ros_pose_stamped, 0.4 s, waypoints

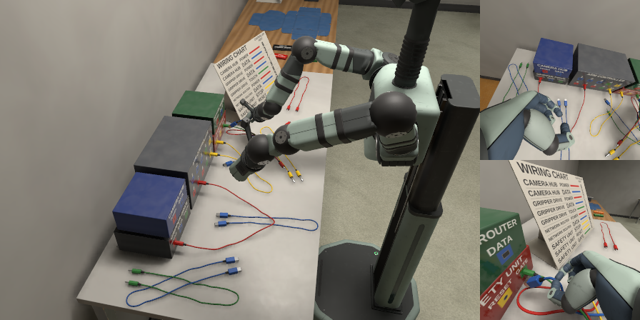R 589 -243 888, 67 0 -74, -14 -98 -12, 0, tips 15 30 91, 16 42 92, 6 38 53, -8 36 47. L 465 280 1119, -10 -82 -56, -70 -35 63, 6, tips 14 -25 90, 15 -52 92, 5 -36 62, -8 -33 55. Base. Camera 292 1127 1867, 17 -74 -65, -98 -21 -1
right_pose: {position: {x: 0.5887, y: -0.2426, z: 0.8877}, orientation: {x: -0.930, y: 0.087, z: -0.356, w: 0.032}}
right_gripper: {position: 0.0000}
right_thumb: {thumb_x: 0.0151, thumb_y: 0.0304, thumb_z: 0.0912}
right_index: {index_x: 0.0160, index_y: 0.0424, index_z: 0.0919}
right_middle: {middle_x: 0.0056, middle_y: 0.0378, middle_z: 0.0528}
right_ring: {ring_x: -0.0084, ring_y: 0.0358, ring_z: 0.0470}
left_pose: {position: {x: 0.4650, y: 0.2797, z: 1.1191}, orientation: {x: 0.809, y: -0.357, z: 0.134, w: 0.447}}
left_gripper: {position: 0.0063}
left_thumb: {thumb_x: 0.0140, thumb_y: -0.0254, thumb_z: 0.0904}
left_index: {index_x: 0.0150, index_y: -0.0525, index_z: 0.0916}
left_middle: {middle_x: 0.0047, middle_y: -0.0362, middle_z: 0.0623}
left_ring: {ring_x: -0.0083, ring_y: -0.0333, ring_z: 0.0554}
base: {forward: 0.0000, left: 0.0000, turn_left: 0.000}

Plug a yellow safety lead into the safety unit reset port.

right_pose: {position: {x: 0.5855, y: -0.2445, z: 0.8873}, orientation: {x: -0.949, y: 0.071, z: -0.298, w: 0.071}}
right_gripper: {position: 0.0001}
right_thumb: {thumb_x: 0.0159, thumb_y: 0.0383, thumb_z: 0.0870}
right_index: {index_x: 0.0178, index_y: 0.0349, index_z: 0.0868}
right_middle: {middle_x: 0.0056, middle_y: 0.0379, middle_z: 0.0529}
right_ring: {ring_x: -0.0084, ring_y: 0.0351, ring_z: 0.0476}
left_pose: {position: {x: 0.4414, y: 0.2134, z: 1.0597}, orientation: {x: 0.797, y: -0.422, z: 0.165, w: 0.398}}
left_gripper: {position: 0.0000}
left_thumb: {thumb_x: 0.0144, thumb_y: -0.0293, thumb_z: 0.0904}
left_index: {index_x: 0.0155, index_y: -0.0444, index_z: 0.0917}
left_middle: {middle_x: 0.0047, middle_y: -0.0363, middle_z: 0.0625}
left_ring: {ring_x: -0.0083, ring_y: -0.0333, ring_z: 0.0553}
base: {forward: 0.0000, left: -0.0002, turn_left: 0.000}
